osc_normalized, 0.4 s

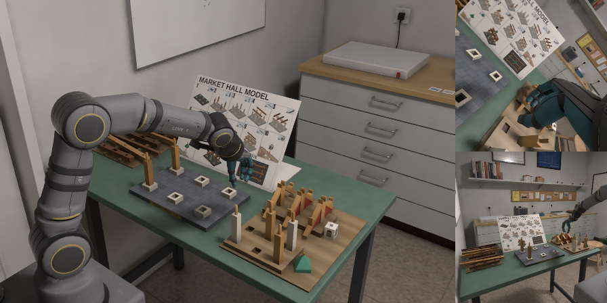R 524 -95 167, -1 0 -100, 100 1 -1, 27, tips 12 19 105, 17 59 105, 3 59 106. Base. Camera -295 -701 803, 69 54 -48, 62 -79 0

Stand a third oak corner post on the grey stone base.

[0.021, -0.408, -0.052, 0.000, 0.000, 0.000, 0.31, 0.000, 0.000, 0.000, 0.000, 0.000, 0.000, 0.000, 0.000, 0.000, 0.000, 0.000, 0.000]
